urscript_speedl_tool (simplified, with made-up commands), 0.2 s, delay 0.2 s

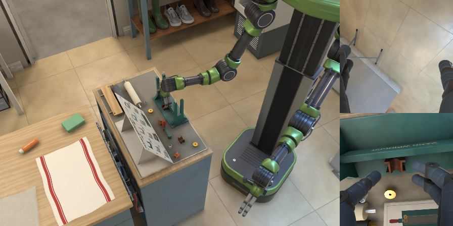R -64 1624 1353, 0 100 0, 44 0 -90, 46, tips 0 -32 146, 12 31 147, -12 31 147. L 351 1591 668, -31 88 -37, 57 48 67, 126, tips 0 75 145, 12 -74 147, -12 -74 147. Base. Camera 2571, -2 79 62, 100 2 0

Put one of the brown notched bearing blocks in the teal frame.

right: speedl(in_tool([-0.005, 0.002, 0.079, 0.00, 0.00, -0.02]), a=5)
right: rq_move(162)
right: set_thumb([0.000, 0.000, 0.000])
right: set_index([0.000, 0.000, 0.000])
right: set_middle([0.000, 0.000, 0.000])
left: speedl(in_tool([0.000, 0.000, 0.000, 0.00, 0.00, 0.00]), a=5)
left: rq_move(0)
left: set_thumb([0.000, 0.000, 0.000])
left: set_index([0.000, 0.000, 0.000])
left: set_middle([0.000, 0.000, 0.000])
set_base([0.000, 0.000, 0.00])
